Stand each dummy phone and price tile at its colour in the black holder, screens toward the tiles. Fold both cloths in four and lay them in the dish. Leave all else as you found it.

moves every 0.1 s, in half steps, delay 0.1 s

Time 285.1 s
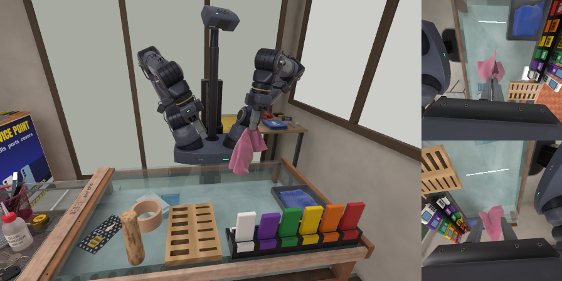C523 R493566415549587504493500600040e433505483 L538561418489599499508500400002e589513482

L500498502
L500500502500500498500
hold
hold
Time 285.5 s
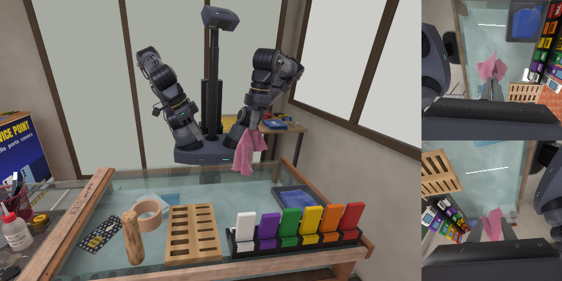C523 R491568414550586504493500600040e431505484 L538561418492600500508500400002e588513482

hold
hold
hold
R502498502
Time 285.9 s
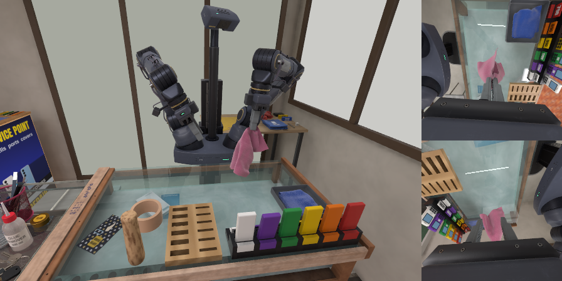C523 R491568414550586504493500600040e431505484 L538561418492600499508500400002e588513482

hold
hold
hold
hold
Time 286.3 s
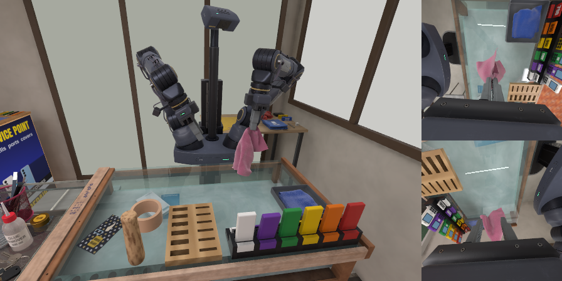C523 R491568414550586504493500600040e431505483 L538561418492600499508500400002e588513482

hold
hold
hold
hold
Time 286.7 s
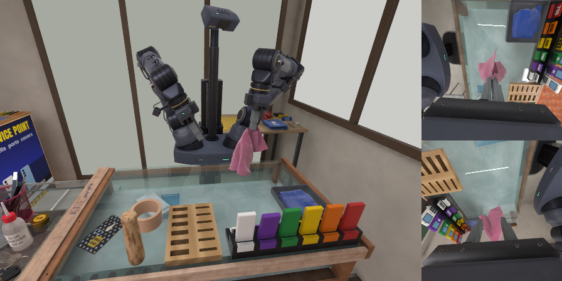C523 R491568414550586504493500600040e431505483 L538561418492600499508500400002e588513482

hold
hold
hold
hold
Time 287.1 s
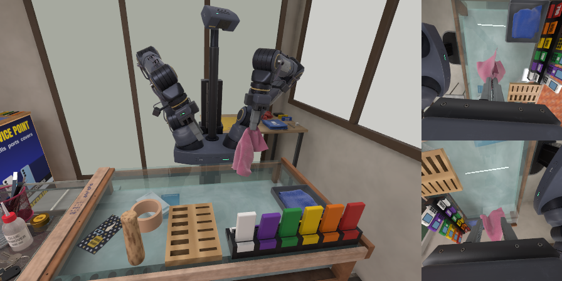C523 R491568414550586504493500600040e431505483 L538561418492600499508500400002e588513482

hold
hold
hold
hold
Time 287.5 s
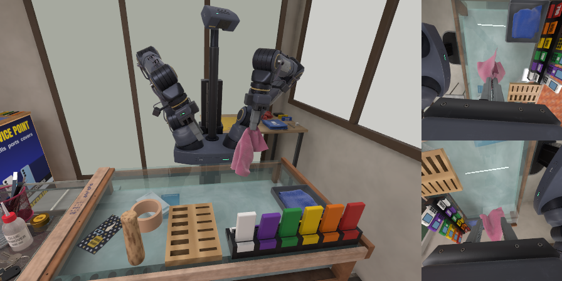C523 R491568414550586504493500600040e431505483 L538561418492600499508500400002e588513482

hold
hold
hold
hold
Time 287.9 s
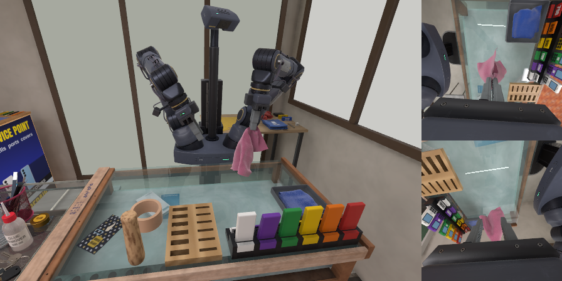C523 R491568414550586504493500600040e431505483 L538561418492600499508500400002e588513482

hold
hold
hold
hold
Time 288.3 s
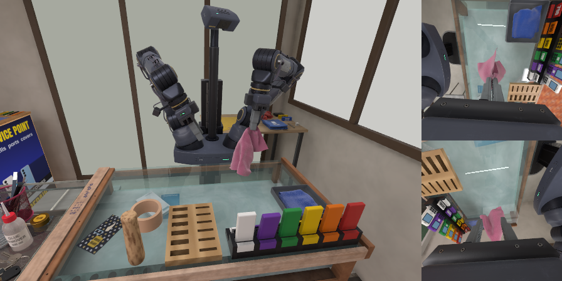C523 R491568414550586504493500600040e431505483 L538561418492600499508500400002e588513482

hold
hold
hold
hold
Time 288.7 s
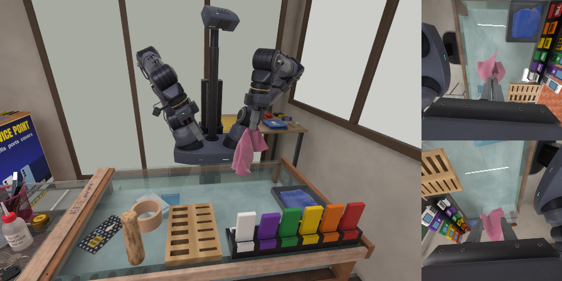C523 R491568414550586504493500600040e431505483 L538561418492600499508500400002e588513482

hold
hold
hold
hold
hold
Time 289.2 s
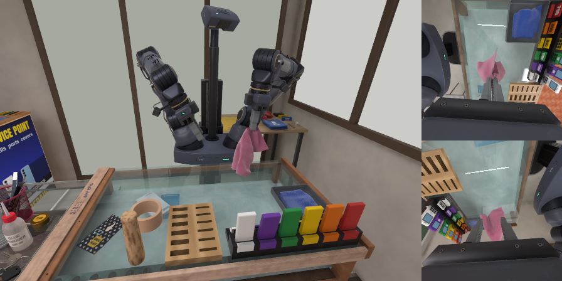C523 R491568414550586504493500600040e431505483 L538561418492600499508500400002e588513482

hold
hold
hold
hold
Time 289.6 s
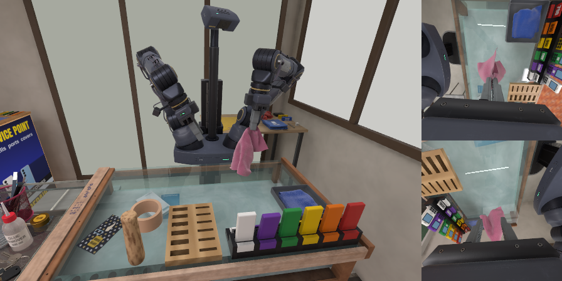C523 R491568414550586504493500600040e431505483 L538561418492600499508500400002e588513482

hold
hold
hold
hold
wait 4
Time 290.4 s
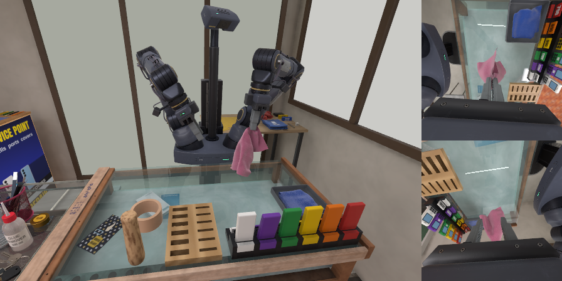C523 R491568414550586504493500600040e431505483 L538561418492600499508500400002e588513482

hold
hold
hold
R501502504499502496500 L500494502500496500500
R505504505498506490500 L500488502500490500500
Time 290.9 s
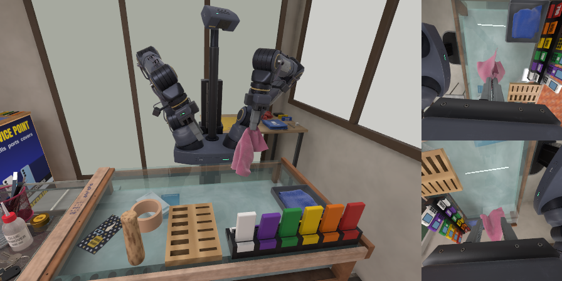C523 R491568414550586504493500600040e431505483 L538561418492600499508500400002e588513482

R507506507495510483500 L498482502500484500500
R508508509494512479500 L498480502500482500500
R508508509494514477500 L500478502500480500500
R510508508496514476500 L500478502500478500500
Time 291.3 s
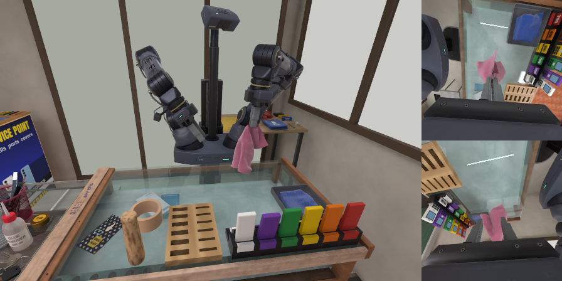C523 R493569415561579497500504600040e429504487 L538557418492600499519500402002e587512482

R510508508496514476500 L500476502500478500500e498500498
R510508508494514477500 L500476502500478500500
R509506506494514477500 L500478502500478500500
R510506508494514477500 L500478502500478500500
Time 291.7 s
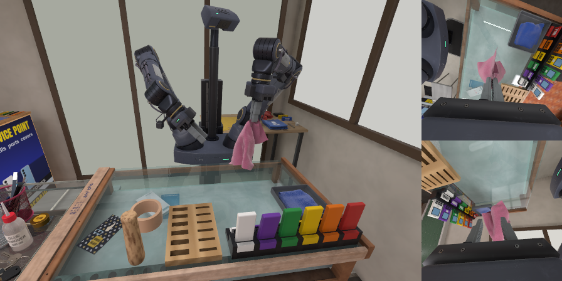C523 R495571416573567487512506599040e426504492 L538553418492600498535501406002e586512482

R509508506494514477500 L500478502500478500500
R510508508496514476500 L500476502500478500500
R511508506496512476500 L500478502500480500500
R513508506494512477500 L500478502498480500500
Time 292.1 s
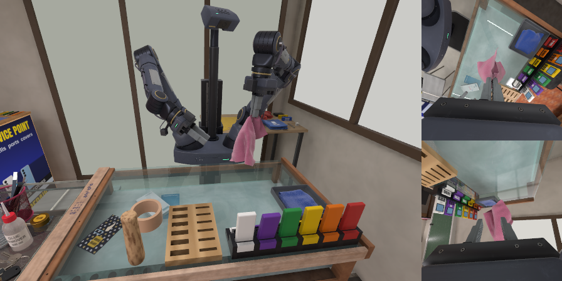C523 R497573418581553477523507597040e424504495 L538548418492600496549501413002e584511483

R515508505494514477500 L500478502498478500500
R518508507494514477500 L500478502500478500500
R517508505496514476500 L500478502500478500500
R519508505496514476500 L500478502500478500500
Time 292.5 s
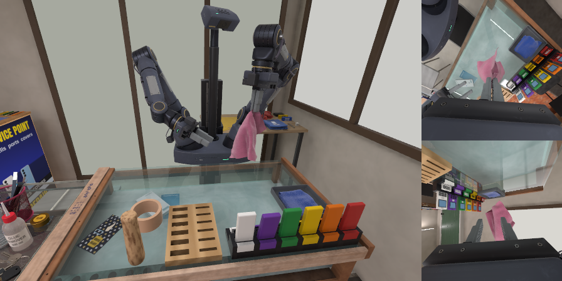C523 R500575418586538467533507594040e423505494 L538544418493600495562500422002e582510483

R519508505493514475500 L502476502500478500500
R519508505493514475500e498514464 L500478502500480500500
R519506505494514477500e499516458 L500478502500478500500
R517506505494514477500e498518454 L500478502500478500500
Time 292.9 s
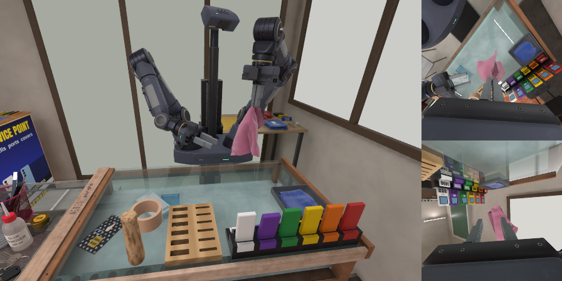C523 R504577419588521457544503590040e421507488 L538539417494600494574500432002e580509483

R513506504495512481500e502516457 L500482502500482500500
R509506503498508486500e509512468 L500488502500488500500
L501492504
R502498502500502498500
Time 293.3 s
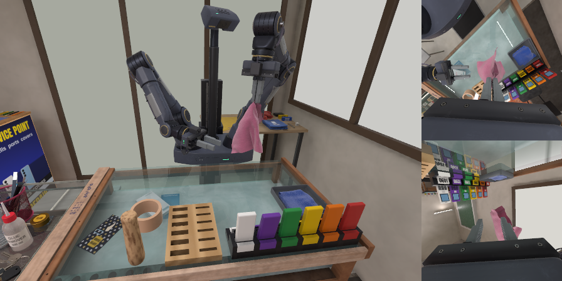C523 R507579419586509450550499586040e422510480 L538536417495600493581500442002e578509483

hold
hold
hold
hold
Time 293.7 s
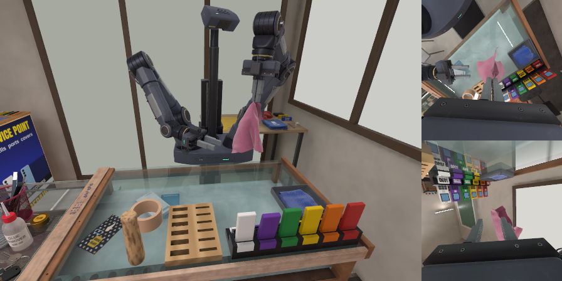C523 R507579419586509449551499586040e422510479 L538536417495600493581500442002e578509483

hold
L502498502
hold
hold
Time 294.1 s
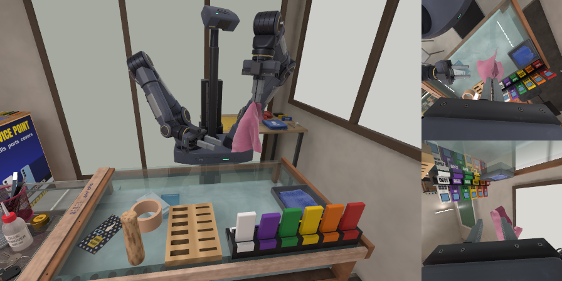C523 R507579419586509449551499586040e422510479 L538536417495600493581500442002e578509483

hold
hold
hold
hold
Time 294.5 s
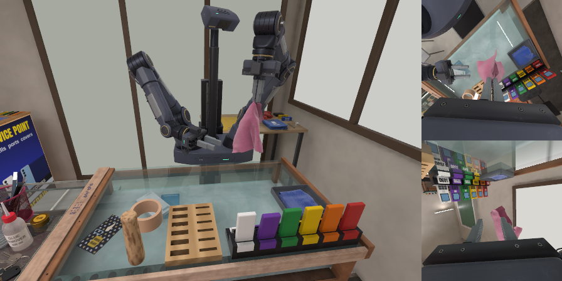C523 R507579419586509449551499586040e422510479 L538536417495600493581500442002e578509483

hold
hold
hold
hold
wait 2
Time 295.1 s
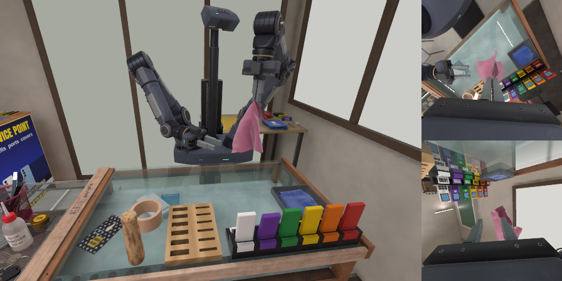C523 R507579419586509449551499586040e422510479 L538536417495600493581500442002e578509483

hold
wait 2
R512502500e524496488
R528506497e553488478
R546510494e580486470
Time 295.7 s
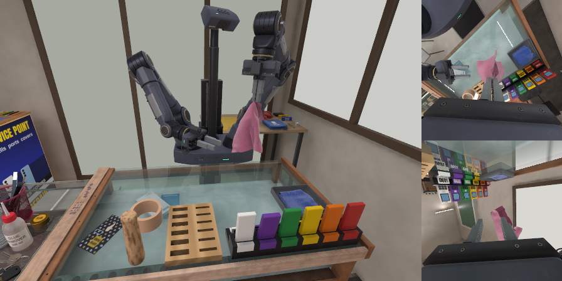C523 R507579419586509449551499586040e423510479 L538536417495600493581500442002e578509483

R555510488e586490468
R554508484e576498472
R549506481e559504475
R538502483e539506481
